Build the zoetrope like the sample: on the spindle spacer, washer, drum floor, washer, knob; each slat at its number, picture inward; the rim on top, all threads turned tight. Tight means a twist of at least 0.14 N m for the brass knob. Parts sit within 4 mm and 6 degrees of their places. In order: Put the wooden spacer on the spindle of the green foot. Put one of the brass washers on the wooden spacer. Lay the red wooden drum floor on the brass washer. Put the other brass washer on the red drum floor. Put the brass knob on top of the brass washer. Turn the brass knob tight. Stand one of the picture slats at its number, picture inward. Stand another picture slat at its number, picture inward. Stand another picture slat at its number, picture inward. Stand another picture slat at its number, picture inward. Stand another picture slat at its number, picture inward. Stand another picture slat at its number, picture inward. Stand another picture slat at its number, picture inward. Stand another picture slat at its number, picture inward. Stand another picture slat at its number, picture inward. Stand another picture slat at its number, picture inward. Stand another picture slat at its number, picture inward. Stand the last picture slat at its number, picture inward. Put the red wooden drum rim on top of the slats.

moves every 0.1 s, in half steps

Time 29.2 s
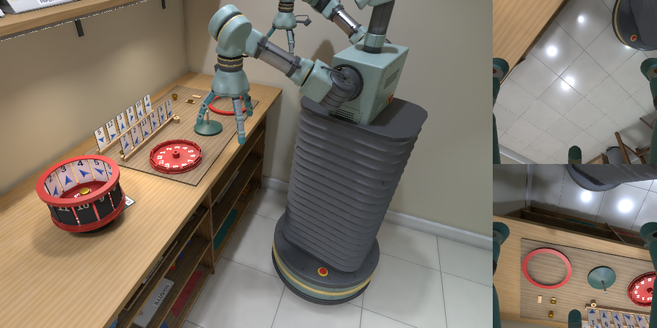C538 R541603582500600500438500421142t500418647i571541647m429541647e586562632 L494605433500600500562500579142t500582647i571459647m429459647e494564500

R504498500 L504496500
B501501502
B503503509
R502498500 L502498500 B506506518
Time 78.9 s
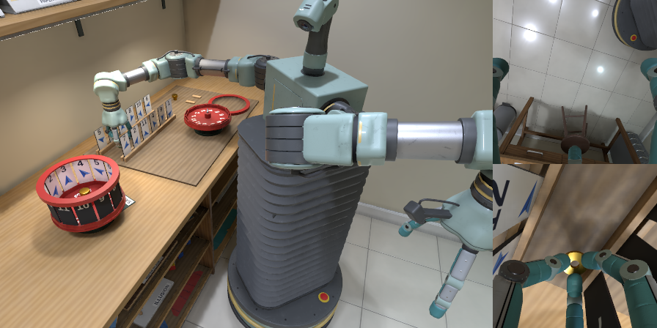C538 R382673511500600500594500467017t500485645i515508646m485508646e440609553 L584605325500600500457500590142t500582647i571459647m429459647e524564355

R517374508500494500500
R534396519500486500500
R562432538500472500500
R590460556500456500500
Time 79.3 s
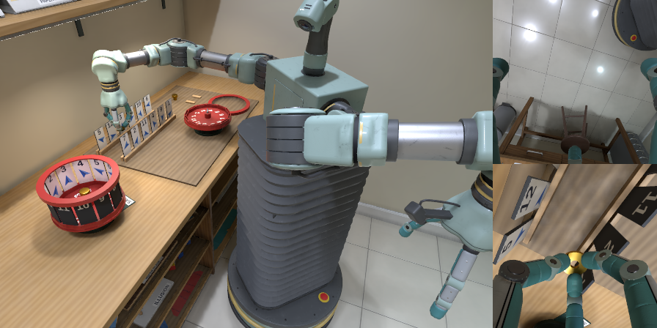C538 R386656514499600500596501473017t500485645i515508646m485508646e442600558 L584605325500600500457500590142t500582647i571459647m429459647e524564355

R617482573500442500500
R635492586500434498500
R645496591500430498500
R651498592500428498500
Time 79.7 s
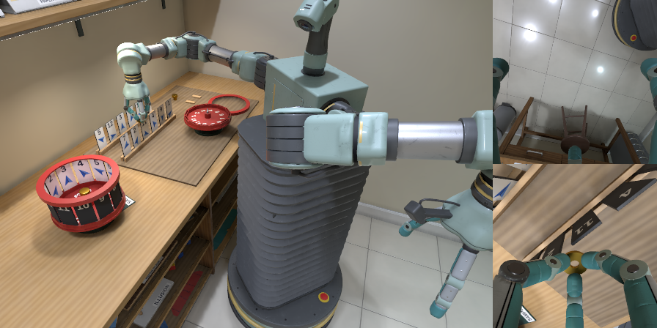C538 R405654526499600500600501505017t500485645i515508646m485508646e454599578 L584605325500600500457500590142t500582647i571459647m429459647e524564355

R651498592500426498500
R653500592500426498500
R651502592500426500500
R651502592500426500500
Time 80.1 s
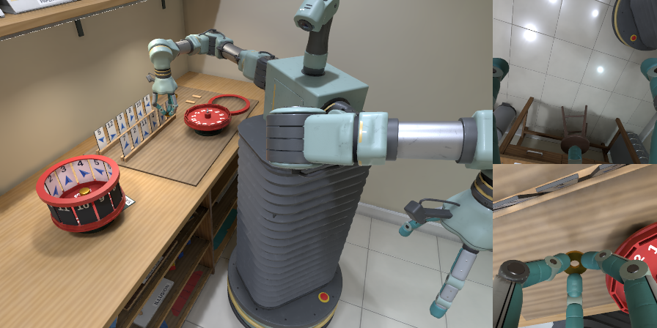C538 R429654540499600500590501544017t500485645i515508646m485508646e473601595 L584605325500600500457500590142t500582647i571459647m429459647e524564355

R651504592500426500500
R647504589502428498500e655526570
R634506580502434498500e648526554
R615506568502444498500
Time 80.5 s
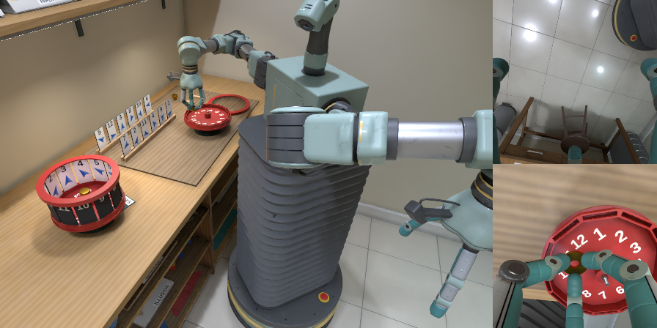C538 R449655553499600500570501572017t500485645i515508646m485508646e497605607 L584605326500600500457500590142t500582647i571459647m429459647e524564355

R585504550502458498500
R559502535500470500500
R534500521500482500500
hold
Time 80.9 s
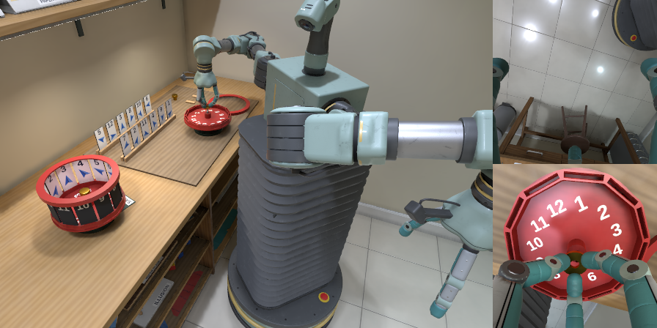C538 R463656561499600500550501586017t500485645i515508646m485508646e512607611 L584605325500600500457500590142t500582647i571459647m429459647e524564355

hold
hold
hold
R502498500
R500500500500500498500
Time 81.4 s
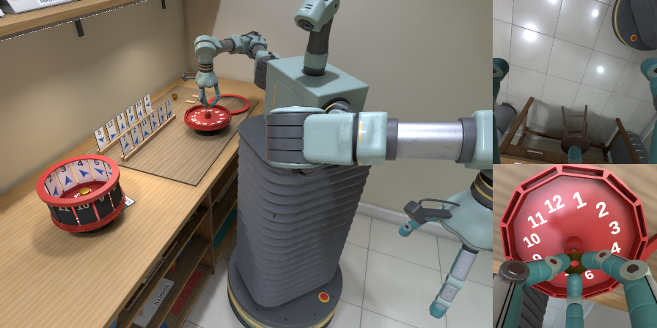C538 R464656561500600500549500587017t500485645i515508646m485508646e513607611 L584605325500600500457500590142t500582647i571459647m429459647e524564355

R500504498
R500508498
R500512500
R500514500
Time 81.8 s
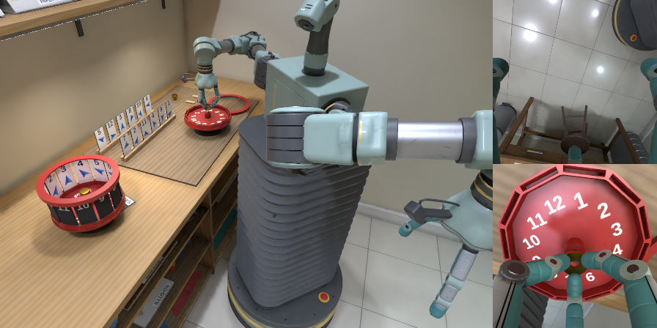C538 R463658561501600500549500587017t500485645i515508646m485508646e512607611 L584605325500600500457500590142t500582647i571459647m429459647e524564355

R502514500
R502512500
R502512502
R502512502
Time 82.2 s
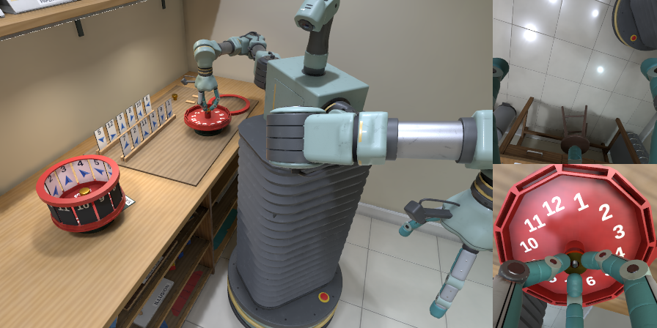C538 R463660561501600500549500587017t500485645i515508646m485508646e513607611 L584605325500600500457500590142t500582647i571459647m429459647e524564355

R502512500
R502512500
R502510500
R502508500
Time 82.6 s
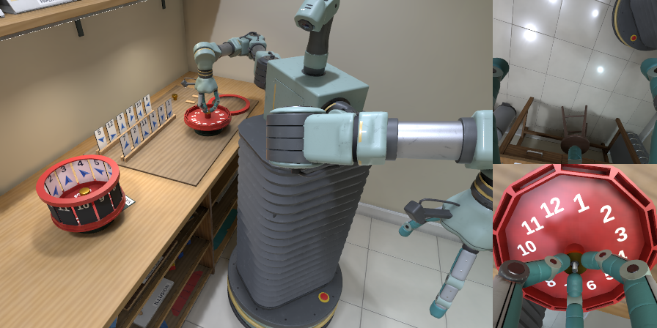C538 R463662561500600500549500587017t500485645i515508646m485508646e513607611 L584605325500600500457500590142t500582647i571459647m429459647e524564355

hold
hold
hold
R502498500i491495495m509495495
R502494500t500502499i495498497m505497497
